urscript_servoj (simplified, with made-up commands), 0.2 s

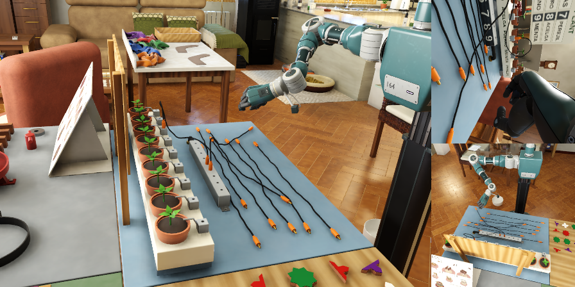R joints 83 91 -119 135 0 -72 50, 403 -414 924, 15 -71 -69, 99 15 5, 9, tips 17 30 106, 17 65 108, 6 43 74, -10 40 66, -21 40 59. Torso joints 716. Base. Camera 998 841 1414, -32 -85 -42, -94 33 5
servoj([1.4517, 1.5876, -2.0694, 2.3478, 0.0071, -1.2579, 0.8803])
rq_move(230)
set_thumb([0.017, 0.030, 0.106])
set_index([0.017, 0.065, 0.108])
set_middle([0.006, 0.043, 0.074])
set_ring([-0.010, 0.040, 0.066])
set_little([-0.021, 0.040, 0.059])
set_torso([0.716])
set_base([0.000, 0.000, 0.0000])

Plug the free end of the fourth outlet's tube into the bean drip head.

servoj([1.4266, 1.6837, -2.0989, 2.2863, 0.0003, -1.1503, 0.9365])
rq_move(231)
set_index([0.017, 0.064, 0.108])
set_middle([0.006, 0.044, 0.073])
set_torso([0.715])
set_base([0.000, 0.000, -0.0001])
